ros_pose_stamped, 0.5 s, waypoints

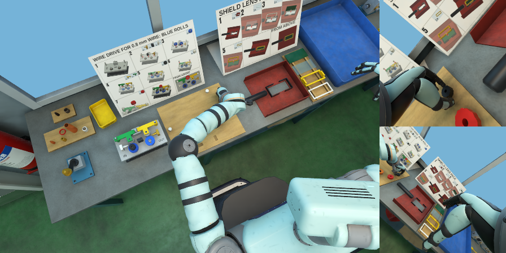R 321 -394 347, 0 0 -100, 100 0 0, 81, tips 13 -10 103, 18 89 104, 3 89 105. L 574 -73 25, 0 0 -100, -100 8 0, 18, tips 13 -18 104, 13 -61 105, 5 -37 63. Base. Camera 243 240 966, 28 -13 -95, -42 -91 0
right_pose: {position: {x: 0.3207, y: -0.3935, z: 0.3465}, orientation: {x: 0.706, y: 0.708, z: 0.000, w: 0.000}}
right_gripper: {position: 0.0806}
right_thumb: {thumb_x: 0.0126, thumb_y: -0.0103, thumb_z: 0.1033}
right_index: {index_x: 0.0178, index_y: 0.0890, index_z: 0.1043}
right_middle: {middle_x: 0.0034, middle_y: 0.0895, middle_z: 0.1053}
left_pose: {position: {x: 0.5737, y: -0.0726, z: 0.0250}, orientation: {x: 0.678, y: -0.735, z: 0.002, w: 0.001}}
left_gripper: {position: 0.0185}
left_thumb: {thumb_x: 0.0126, thumb_y: -0.0177, thumb_z: 0.1043}
left_index: {index_x: 0.0128, index_y: -0.0610, index_z: 0.1053}
left_middle: {middle_x: 0.0054, middle_y: -0.0367, middle_z: 0.0627}
base: {forward: 0.0000, left: 0.0000, turn_left: 0.000}

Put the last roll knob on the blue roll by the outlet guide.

right_pose: {position: {x: 0.3204, y: -0.3935, z: 0.3466}, orientation: {x: 0.706, y: 0.708, z: 0.000, w: 0.000}}
left_pose: {position: {x: 0.5738, y: -0.0731, z: 0.0245}, orientation: {x: 0.678, y: -0.735, z: 0.002, w: 0.001}}
left_gripper: {position: 0.0000}
left_thumb: {thumb_x: 0.0127, thumb_y: -0.0255, thumb_z: 0.1043}
left_index: {index_x: 0.0128, index_y: -0.0522, index_z: 0.1054}
left_middle: {middle_x: 0.0046, middle_y: -0.0367, middle_z: 0.0623}
